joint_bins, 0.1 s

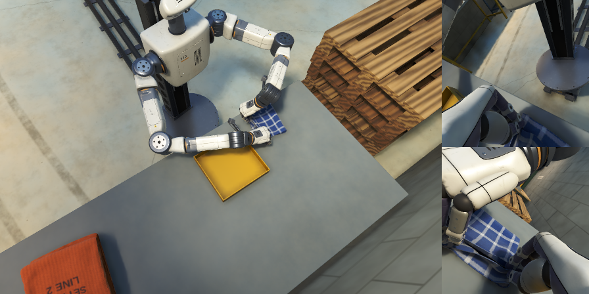R joints 72 29 -72 83 99 -45 -31, 616 25 828, 11 33 -94, 28 89 34, 0, tips 15 41 124, 23 51 126, 4 44 124, -12 47 122, -28 49 109. L joints 85 29 -81 92 112 -87 -69, 480 60 836, 10 13 -99, 66 73 16, 0, tips 11 -45 123, 21 -45 124, 4 -49 127, -13 -47 122, -27 -49 109. Torso joints 531. Base. Camera 878 -531 2006, -28 29 -91, 68 73 2

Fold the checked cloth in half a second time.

128 128 128 128 128 128 128 0 128 128 128 128 128 128 128 128 128 128 128 128 128 128 128 132 126 123 132 120 131 140 0 128 128 128 128 128 128 128 128 128 128 128 128 128 128 128 128 128 128 128
